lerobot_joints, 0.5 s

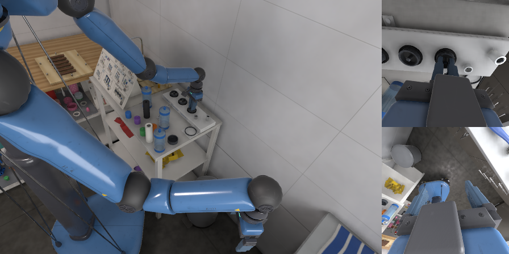R joints 9 30 85 0 -115 -9, 591 -300 270, 0 0 -100, 0 -100 0, 94. L joints 31 30 47 0 -79 0, 510 473 59, -4 -2 -100, 52 -86 0, 14. Torso joints 845. Base. Camera 372 -525 931, 10 69 -72, 99 -4 11
{"right_j1.pos": 9.4, "right_j2.pos": 30.2, "right_j3.pos": 84.6, "right_j4.pos": 0.0, "right_j5.pos": -114.7, "right_j6.pos": -9.3, "right_grip.pos": 100, "left_j1.pos": 30.9, "left_j2.pos": 29.6, "left_j3.pos": 46.9, "left_j4.pos": 0.0, "left_j5.pos": -79.1, "left_j6.pos": 0.1, "left_grip.pos": 15, "t1.pos": 845.0, "forward.pos": 0.0, "left.pos": 0.0, "turn_left.pos": 0.0}

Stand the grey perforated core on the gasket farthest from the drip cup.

{"right_j1.pos": 9.3, "right_j2.pos": 30.2, "right_j3.pos": 84.6, "right_j4.pos": 0.0, "right_j5.pos": -114.7, "right_j6.pos": -9.3, "right_grip.pos": 100, "left_j1.pos": 32.1, "left_j2.pos": 28.5, "left_j3.pos": 61.3, "left_j4.pos": -0.1, "left_j5.pos": -90.7, "left_j6.pos": 3.0, "left_grip.pos": 33, "t1.pos": 845.0, "forward.pos": 0.1, "left.pos": -0.1, "turn_left.pos": 0.0}
